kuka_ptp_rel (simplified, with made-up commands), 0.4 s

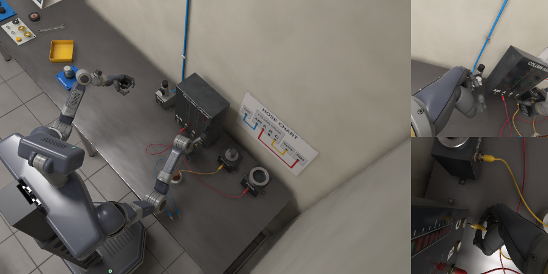R joints -4 47 -18 63 4 -88 131, 660 -80 29, 51 53 -68, -6 -77 -64, 2, tips 18 34 105, 20 58 107, 7 45 63, -10 42 56, -22 42 51. L joints 59 46 -32 91 76 -77 33, 556 294 236, 23 -84 -50, -97 -26 0, 10, tips 17 -29 107, 17 -65 108, 7 -43 74, -10 -40 66, -21 -39 59. Torso joints 526. Base. Camera 45 -571 1607, 39 27 -88, 71 -69 10

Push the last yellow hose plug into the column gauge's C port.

R: PTP_REL {A1 -0.26, A2 2.04, A3 0.37, A4 -3.28, A5 0.31, A6 1.24, A7 -0.48}
R: GRIP(0.2)
L: GRIP(10.6)
